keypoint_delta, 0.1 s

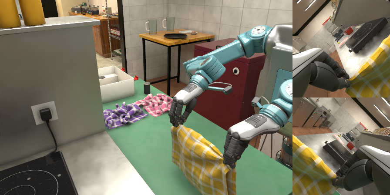R 92 400 625, -28 94 -20, -76 -34 -55, 0, tips 14 36 125, 18 51 126, 5 49 127. L 201 399 442, -30 94 -15, 84 34 41, 0, tips 16 -38 126, 22 -51 126, 4 -48 124. Base. Camera 601, -1 44 90, 100 3 0

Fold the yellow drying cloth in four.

Rt503524491i501486494m500491495 Lt502475490i498514493m501505497
